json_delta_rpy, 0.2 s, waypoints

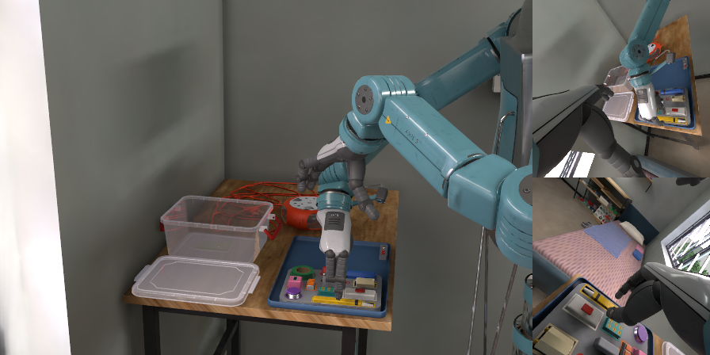R 405 141 45, -4 3 -100, 2 100 3, 12, tips 17 27 125, 17 63 126, 6 45 63. L 405 216 225, 0 0 -100, -71 71 0, 96, tips 15 36 106, 21 -129 107, 4 -130 108. Base. Camera 320 1250 598, 18 -94 -30, -98 -20 1

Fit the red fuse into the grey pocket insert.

{"right": {"position": {"x": -6.4, "y": -21.0, "z": 18.0}, "rotation": {"roll": 0.5, "pitch": -0.1, "yaw": 0.0}, "grip": 0.11, "thumb": {"thumb_x": -1.0, "thumb_y": 3.0, "thumb_z": 0.0}, "index": {"index_x": -1.0, "index_y": 1.0, "index_z": -1.0}, "middle": {"middle_x": 0.0, "middle_y": -1.0, "middle_z": 6.0}}, "left": {"thumb": {"thumb_x": -0.2, "thumb_y": 0.3, "thumb_z": 0.6}, "middle": {"middle_x": 0.0, "middle_y": 0.0, "middle_z": -0.1}}}
